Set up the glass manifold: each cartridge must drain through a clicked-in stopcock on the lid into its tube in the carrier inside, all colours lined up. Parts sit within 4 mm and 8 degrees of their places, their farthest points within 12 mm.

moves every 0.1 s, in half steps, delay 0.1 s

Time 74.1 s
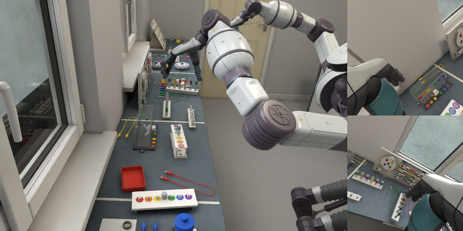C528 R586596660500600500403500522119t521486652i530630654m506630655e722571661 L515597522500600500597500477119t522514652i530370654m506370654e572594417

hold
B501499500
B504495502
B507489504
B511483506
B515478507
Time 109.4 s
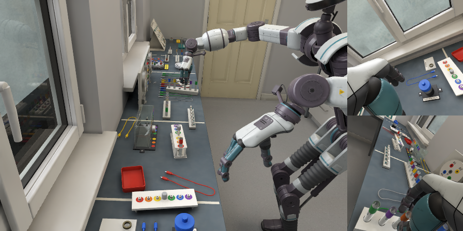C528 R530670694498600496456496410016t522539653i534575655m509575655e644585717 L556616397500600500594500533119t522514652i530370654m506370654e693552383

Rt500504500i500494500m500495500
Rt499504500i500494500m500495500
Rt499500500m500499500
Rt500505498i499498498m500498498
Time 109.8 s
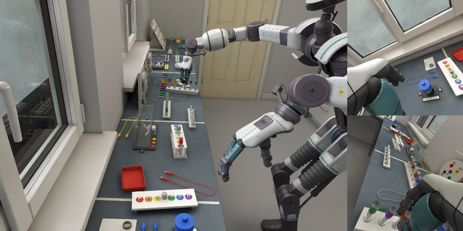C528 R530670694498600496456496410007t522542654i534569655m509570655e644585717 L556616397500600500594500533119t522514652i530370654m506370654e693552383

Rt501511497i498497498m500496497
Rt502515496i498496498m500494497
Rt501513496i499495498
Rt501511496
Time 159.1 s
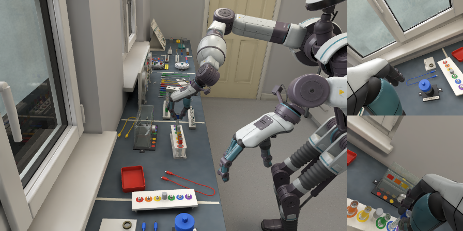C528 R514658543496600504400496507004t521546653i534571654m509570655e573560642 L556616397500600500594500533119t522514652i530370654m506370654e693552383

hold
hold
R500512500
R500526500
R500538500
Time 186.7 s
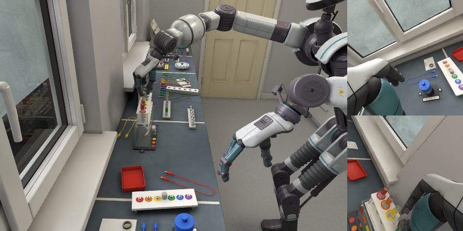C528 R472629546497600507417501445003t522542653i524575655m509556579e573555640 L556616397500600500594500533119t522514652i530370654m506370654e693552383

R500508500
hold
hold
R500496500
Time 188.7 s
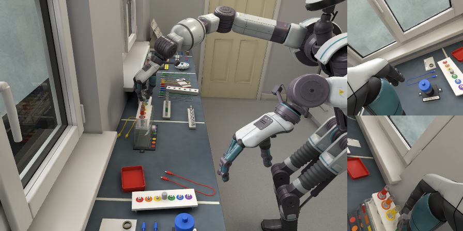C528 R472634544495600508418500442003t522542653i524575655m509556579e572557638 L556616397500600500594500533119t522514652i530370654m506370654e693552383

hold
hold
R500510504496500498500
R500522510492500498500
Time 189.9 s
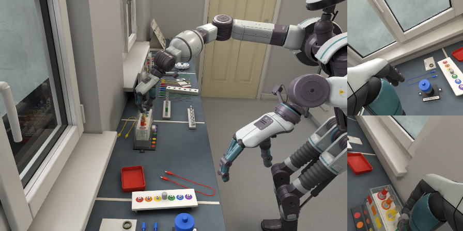C528 R472651547496600500418497442003t523542653i524575655m509556579e572569642 L556616397500600500594500533119t522514652i530370654m506370654e693552383

R502526502e498514496
R500514500e500508498
R500512500e500506498
R502514498e500510500
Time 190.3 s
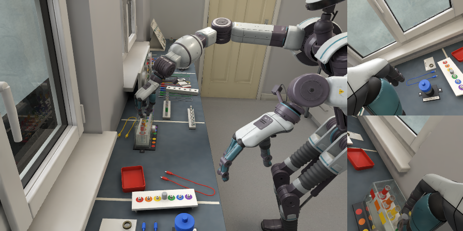C528 R472659547496600500418497442003t523542653i524575655m509556579e572572641 L555616397500600500594500533119t522514652i530370654m506370654e693552383

R500506500e500504500
hold
hold
hold
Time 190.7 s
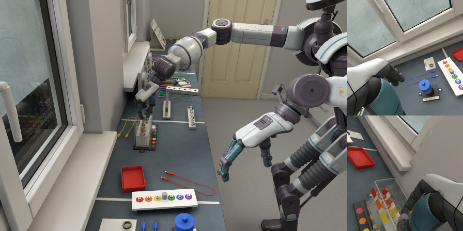C528 R472660547496600500418496443003t523542653i524575655m509556579e572573641 L555616397500600500594500533119t522514652i530370654m506370654e693552383

hold
Li499500500m500508500
Li496500500m500532494
R500500500 Li494500499m501561471
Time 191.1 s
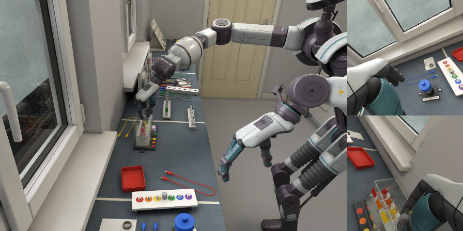C528 R472661547496600500418497442003t523542653i524575655m509556579e572573641 L556616397500600500594500533119t522514652i530370654m506372654e693552383

Li493500499m502562446
Lm502537453
hold
Lm501503491
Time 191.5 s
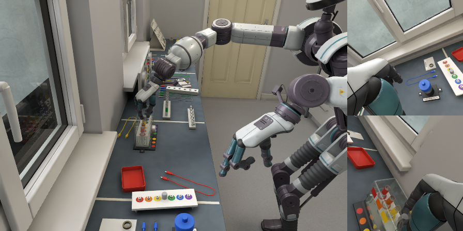C528 R472661547496600500418497443003t523542653i524575655m509556579e572573641 L556616397500600500594500533087t522514652i522371653m508443605e693552383

Rt501511497 Lm501501493
hold
hold
Rt501509497i501491497
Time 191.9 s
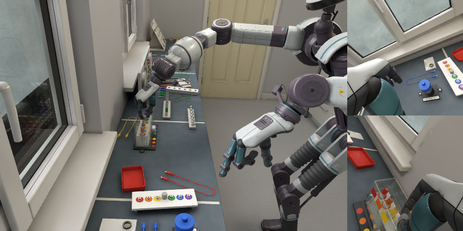C528 R472661547496600500418497442003t522542653i524575655m509556579e572573641 L556616397500600500594500533086t522514652i521370653m509445593e693552383

Rt500503499i500497499
Rt500499500i500501500
hold
Rt500499500i500501500
hold
Rt501498500i500502500
Rt501498500i500502500
Rt500498500
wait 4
R500502500t500498500
hold
hold
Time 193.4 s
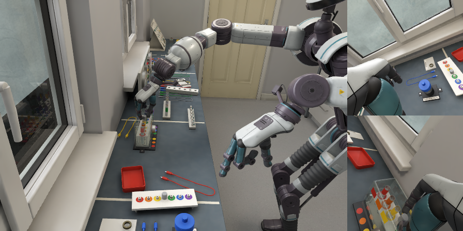C528 R472661547496600500418497442008t522539653i524579655m509556579e572573641 L556616397500600500594500533086t522514652i521370653m509446593e693552383

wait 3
R502482500t501498501 L494510506500508500500t500498501i500509502
R502462502 L486522513500518500500t500494501i500513502
R502434504500506500500m500500501e504454510 L479540523500532500500t500491501i500514501
R508422512500510500500t499500500m500499506e509444520 L471554533500546500500t500489501i500511500
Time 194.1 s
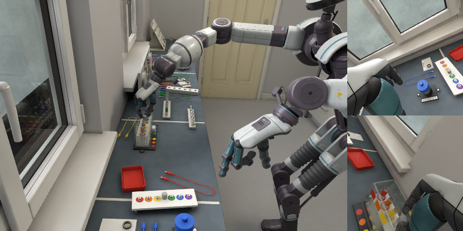C528 R472657547495600500418496443010t523537653i524579655m509556579e572572642 L554618399500600500596500527079t522512652i521379654m509446593e692552383

R525418535500516500500i499500500m500498509e520438545 L464566539502556500500t500489501i500510500
R543436562500518498500m500499509e533444571 L460572542502562500500i500510500
R553454582498518498500m500501505e543448586 L456572544500564502500t500496498i500511500
R562472592498518498500m500500503e548464590 L450570546500564502500t500494499i500511500
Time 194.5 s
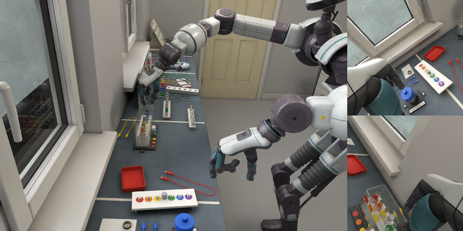C528 R477641554495600501413496451009t522537653i523579655m509554587e576559651 L547631406501600500599499489058t522498654i522394654m509446593e683558381

R566482593500518498500m500500503e554472592 L432570545500560500500t500491499i500511500
R564482594500516496500m500500503e555474586 L414570545500558500500t500490500i501511500
R564484592500516496500e559478584 L400570546500556500500t500489500i501510500
R564484594500516496500e563484582 L394564544500554500500t499489500i500504500
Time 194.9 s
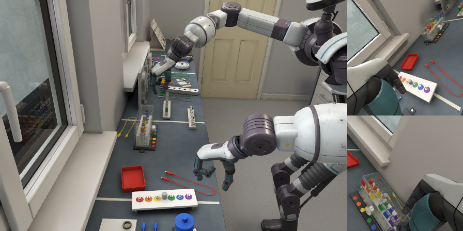C528 R491636573496600500407496463010t522537653i523579655m509554592e587552670 L534646416500600501585500447042t522489653i522408654m509446593e663570380

R566482593500516498500e567488579 L396558544498552500500t499489500i500504500
R566480595500516498500e573488579 L404552542498548502500t500489500i500504500
R568486595500516496500e573494571 L417550535498544500500t500490500
R566482593502516496500e577492571 L431540527498538500500t501498500i501503500
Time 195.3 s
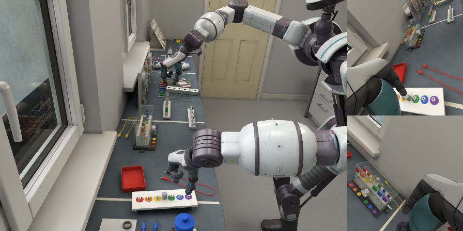C528 R505632592496600500403497474010t522537653i523579655m509554592e602550687 L512659425500600501559501419025t521476653i522414655m509446593e633585388

R564478594502518498500e579498567 L447532520498532502500t501486497i502517496m500500497
R568486593500518498500e585504565 L465532515498524500500t500499500i500501500m499500500
R566480593500516498500e591500562 L480522509498514500500t500498501i499496501
R568482593500516496500 L494518504498506500500t500494499i500502499m499500500
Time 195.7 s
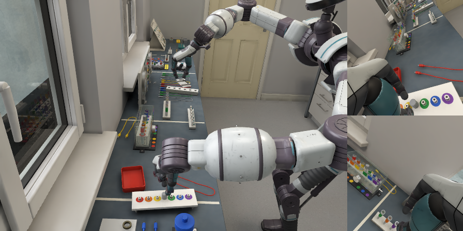C528 R518628611497600500401497486010t522537653i523579655m509554592e619549702 L500666430500600501538501407009t522465652i524425653m509446591e615593397

R566480593500516496500 L500510498t500500501i499497501m500500501
R566484593500516496500
R566482593500516498500e602520546 Li499494501
R566482593502516498500e602522540 Lt500501500
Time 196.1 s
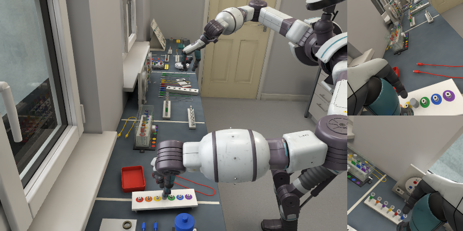C528 R531625629498600500400498497010t522537653i523579655m509554592e640553714 L499669430500600500535500406011t521465653i523420654m508446592e613595399

R566482593502516498500e601526534
R564484592500516496500e601532530
R557480584500516498500
R553486576500514498500
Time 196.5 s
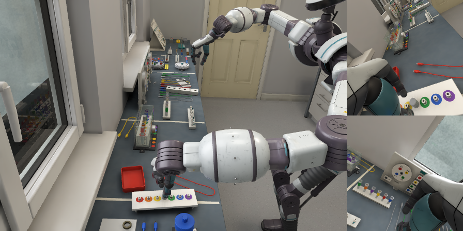C528 R546620650499600500401499510010t522537653i523579655m509554592e663559722 L499669430500600500535500406015t521467653i523417655m508446593e613595399

R545490562500510498500
R534490551502508498500
R523492535502506498500
R515496521500504498500
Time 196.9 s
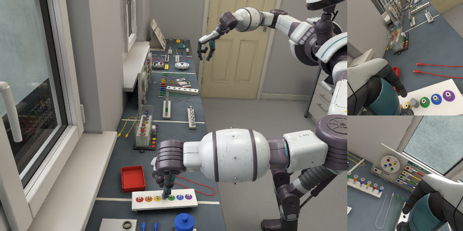C528 R556617664499600500402499518010t522537653i523579655m509554592e678566724 L499669430500600500535500406015t521467653i523417655m508446593e613594399

R506498510
hold
hold
R500500500
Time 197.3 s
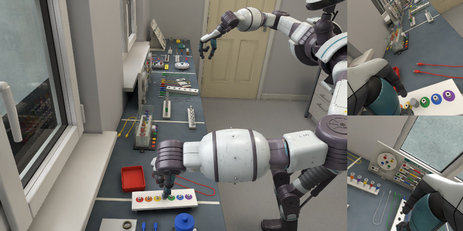C528 R558617667500600499402500520010t522537653i523579655m509554592e681567725 L499669430500600500535500406015t521467653i523417655m508446593e613594399

L500500502
L504508510
L507516518
L505526516
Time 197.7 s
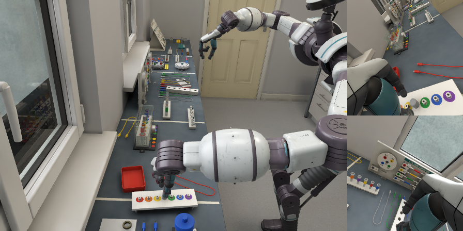C528 R558617667500600500402500520010t522537653i523579655m509554592e681567725 L499669431500600500535500406015t521467653i523417655m508446593e613595399

L502530510
L502532504
L500526502
R500500500 L500516500
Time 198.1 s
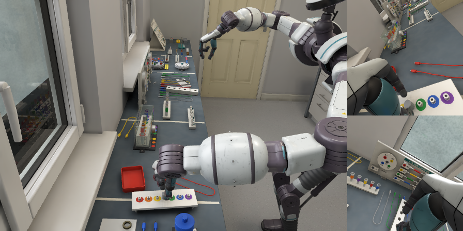C528 R558617667500600500402500520010t522537653i523579655m509554592e681567725 L500675433500600500535500406015t521467653i523417655m508446593e613597399

hold
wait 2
Lt500498500i500501500
Lt500495500i500504500
Lt500495500
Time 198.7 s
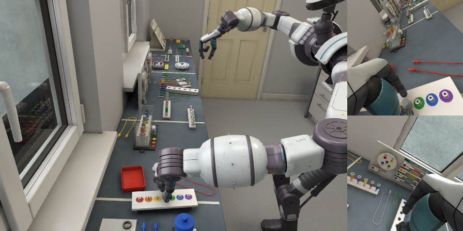C528 R558617667500600500402500520010t522537653i523579655m509554592e681567725 L500677433500600500535500406015t521467653i523417655m508446593e613598400

Lt500495500i500504500
Lt500496500i501504500
Lt500501500i501504500
Li500504500
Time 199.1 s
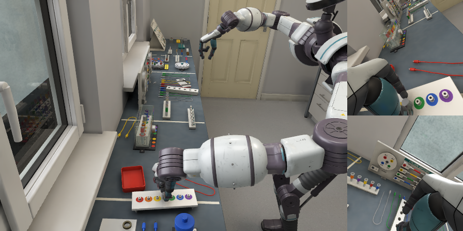C528 R558617667500600500402500520010t522537653i523579655m509554592e681567725 L500677433500600500535500406008t521462653i523421655m508446593e613598400

Lt500496499i500502499
Lt501491498i501505498m500500496
Lt501492498
Lm500500496
Li500505499m500500496
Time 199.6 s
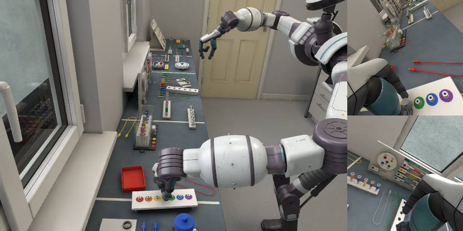C528 R558617667500600500402500520010t522537653i523579655m509554592e681567725 L500677433500600500535500406005t522460653i524424654m508445590e613598400

Li500506499m500500496
Lt500494499m500500496
Lm500500496
L500498500t500492498i501507498m500500496
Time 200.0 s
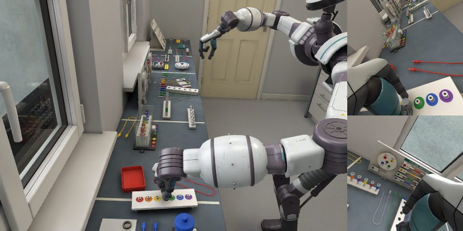C528 R558617667500600500402500520010t522537653i523579655m509554592e681567725 L500677433500600500535500406005t522460653i524424655m508445585e613598400

L500488500t501491498m500500496
L500474502i501508498m500500496
L496456512500492502500t501490498i501509498m500499497
L495442526500484502500t501489497i502510497e513472485
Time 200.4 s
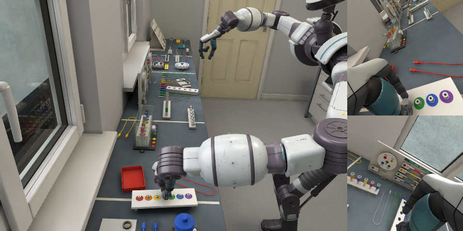C528 R558617667500600500402500520010t522537653i523579655m509554592e681567725 L500675434500600500535500406005t521460653i524424655m508445580e613597399

L490434544502474500500t501488497i502512496e513468485
L484432561502468500500t501487496i502513495
L483438573500468500500t502486496i502513496
L481436577500468500500
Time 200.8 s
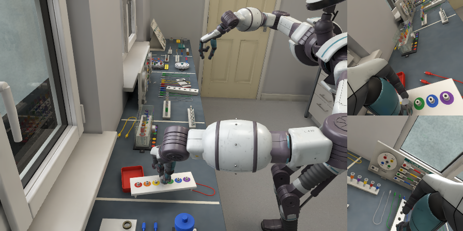C528 R558617667500600500402500520010t522537653i523579655m509554592e681567725 L498663442500600500551500414005t521459653i524425654m508444579e616591396

L479442583500468500500
L477446585502466502500
L480450589502466502500e476482511
L480454589500468502500e471482515
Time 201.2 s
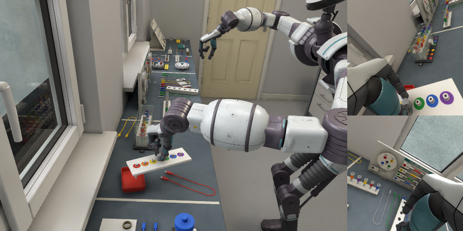C528 R558617667500600500402500520010t522537653i523579655m509554592e681567725 L494651459500600500570500428004t521459653i524424655m508444578e614588397

L478456593500468502500e459486524
L478460593502468500500e453492530
L476464595502466500500e449494534
L476472595500466500500e446496540
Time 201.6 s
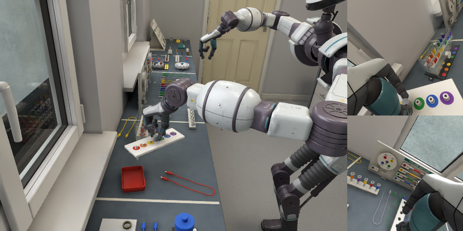C528 R558617667500600500402500520010t522537653i523579655m509554592e681567725 L489642478500600500585500447004t521459653i524424655m508444578e606585402

L476484597500468502500e440502548
L476488599500468502500e438504555
L476496599500468500500e432506563
L476498601500468500500e431506569
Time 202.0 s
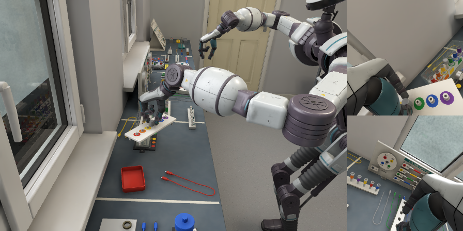C528 R558617667500600500402500520010t522537653i523579655m509554592e681567725 L484638499500600501595500468004t521459653i524424655m508444578e594585412

L476500601500468500500e431508577
L474496599500468502500e433502581
L474496599500468502500
L478502599498468500500
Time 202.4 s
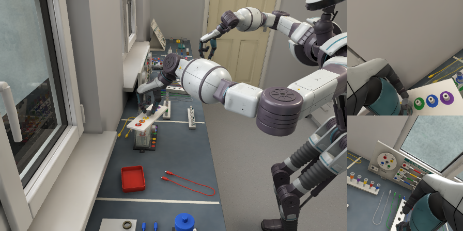C528 R558616667500600500402500520010t522537653i523579655m509554592e681567725 L479637520500600501600500491004t521459653i524424655m508444578e579586427

L480502593498468500500
L479502585500470500500e450502592
L485506567500474500500e463500576
L490508546500480502500e474500557
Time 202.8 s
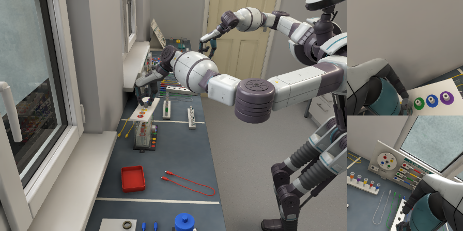C528 R558617667500600500402500520010t522537653i523579655m509554592e681567725 L474638539500600501599500514004t521459653i524424655m508444578e567588447

L493510528498488502500
L497512516498494500500
L498508508500496500500
hold
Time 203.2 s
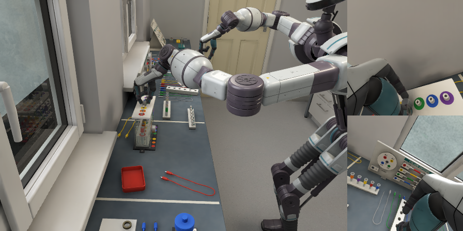C528 R558617667500600500402500520010t522537653i523579655m509554592e681567725 L473640547500600500597500525004t521459653i524424655m508444578e563588457

hold
Lt503486496
hold
hold
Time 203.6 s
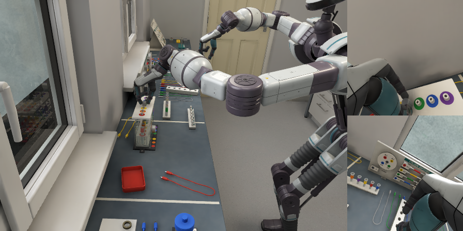C528 R558617667500600500402500520010t522537653i523579655m509554592e681567725 L472640547500600501597500526004t521459653i524424655m508444578e563588457

L502510504500498502500
L504522506498494502500
L504526506498496502500
L502518504
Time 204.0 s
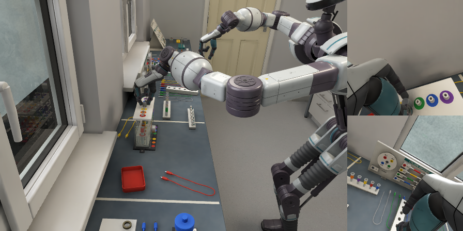C528 R558617667500600500402500520010t522537653i523579655m509554592e681567725 L473643548499600500596501527004t522459653i524424655m508444578e563590458

L502516500
L502518500
L500520500
L500520502
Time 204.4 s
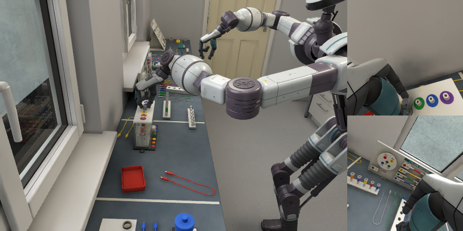C528 R558617667500600500402500520010t522537653i523579655m509554592e681567725 L473647548498600500596502528004t522459653i524424655m508444578e563592458

L500520500
L502516498
L500506498
hold
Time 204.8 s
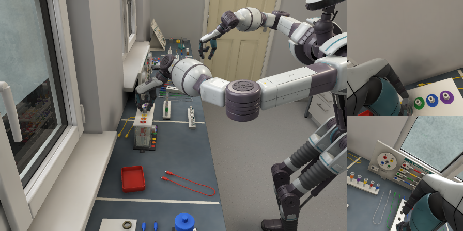C528 R558617667500600500402500520010t522537653i523579655m509554592e681567725 L473651548498600500596502528004t522459653i524424655m508444578e564594458

L502500500
hold
L500502500t502490497i501510497
Lt501497499i500503499
Lt500501500i500499500
hold
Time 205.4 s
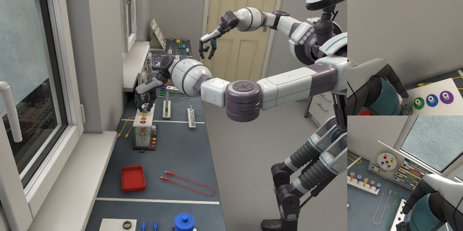C528 R558617667500600500402500520010t522537653i523579655m509554592e681567725 L473651548498600500596502528006t521460653i524423655m508444578e564594458

Lt500501500
Lt500501500i500499500
Lt501503500i500497500
Lt500506500i499495500m500501504
Lm500500507
Lt500503500i499498500m500500507
Lm500499505
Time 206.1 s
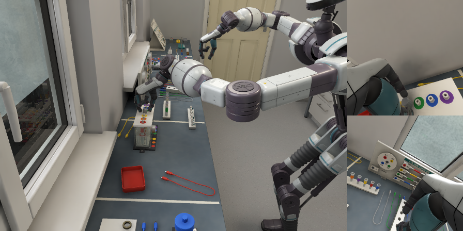C528 R558617667500600500402500520010t522537653i523579655m509554592e681567725 L473651548498600500596502528014t521465653i523418655m509445582e564595458

Lm500500503
Lm500500503
Lm500500503
Lm500500503
R500502498 L500496500
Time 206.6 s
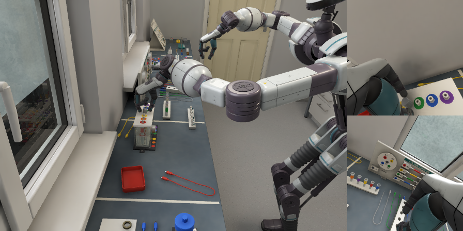C528 R558617667500600500402500520010t522537653i523579655m509554592e681567725 L473651548498600500596502528015t521466653i523417655m509445589e564595458

R496512490502494500500 L500482500m500500502e498484498
R489524478504488502500 L502462500e496474496
R482542463506478504500 L502436494m500501502e498468492
R478556449508470506500 L505422484e501466484
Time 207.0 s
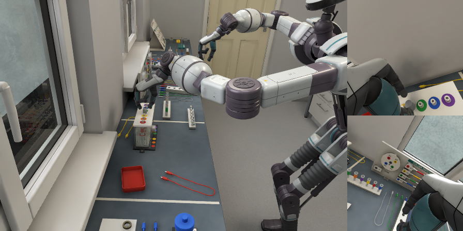C528 R556620664499600502401499514010t522537653i523579655m509554592e680567725 L473646548498600500596502528015t521466653i523417655m509445592e563592458

R476564441510464506500 L512422453e512464457
R473570437510462506500e450488494 L525444423500500498500e527472431
R473570435508462506500e446488492 L532464403e541484414
R471568435508460508500e441492488 L532478395e548488410
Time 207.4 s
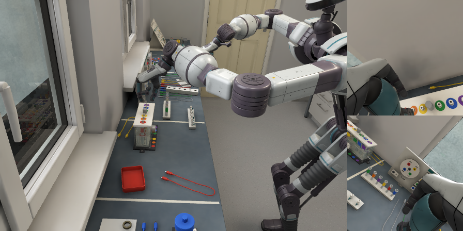C528 R551634652494600508401495488010t522537653i523579655m509554592e670565724 L477632537498600500596502528015t522466653i523417655m509446593e566585449

R473572437508460508500e437498486 L534490393e554494408
R474572439508462508500 L534488393e558490410
R472570441508462506500 L534486395500500498500
R472568439508462506500 L534486395
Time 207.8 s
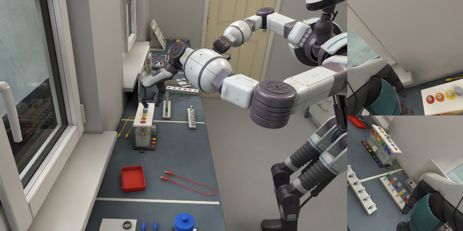C528 R545649639487598512409493460010t522537653i523579655m509554592e656564721 L484629514498600500596502528015t521466653i523417655m509446593e577583430

R474570439510462506500 L536488392
R476568441510462508500 L538488392500500498500e573488425
R478558449508464506500e441520476 L542488396e575484429
R482548459506468506500e455524482 L548486402e581486431
